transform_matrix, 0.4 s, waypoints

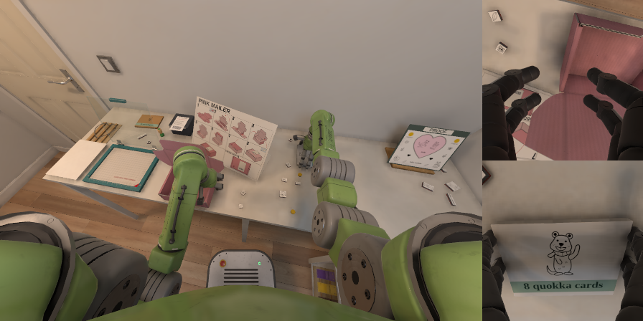R 636 -348 11, 0 0 -100, 98 -21 0, 126, tips 19 -78 144, 18 77 144, -18 77 144, -18 -78 143. L 392 128 150, 26 0 -96, 1 100 0, 53, tips 18 35 147, 18 -34 147, -18 -35 147, -18 35 147. Base. Head 0 56. Camera 105 -1 734, 56 0 -83, 0 -100 0
right matrix: 0.209 0.978 0.000 0.636 0.978 -0.209 0.002 -0.348 0.002 -0.001 -1.000 0.011; gripper: 0.126; thumb: 0.019 -0.078 0.144; index: 0.018 0.077 0.144; middle: -0.018 0.077 0.144; ring: -0.018 -0.078 0.143
left matrix: -0.965 0.005 0.264 0.392 0.005 1.000 -0.002 0.128 -0.264 -0.001 -0.965 0.150; gripper: 0.053; thumb: 0.018 0.035 0.147; index: 0.018 -0.034 0.147; middle: -0.018 -0.035 0.147; ring: -0.018 0.035 0.147
base: 0.000 0.000 0.000
head: 0.001 0.969

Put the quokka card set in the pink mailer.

right matrix: 0.209 0.978 -0.001 0.637 0.978 -0.209 0.002 -0.348 0.001 -0.001 -1.000 0.061; gripper: 0.124; thumb: 0.019 -0.067 0.147; index: 0.018 0.058 0.150; middle: -0.018 0.060 0.149; ring: -0.018 -0.060 0.149
left matrix: -0.964 0.005 0.264 0.392 0.005 1.000 -0.003 0.128 -0.264 -0.001 -0.964 0.150; gripper: 0.054; index: 0.018 -0.035 0.147
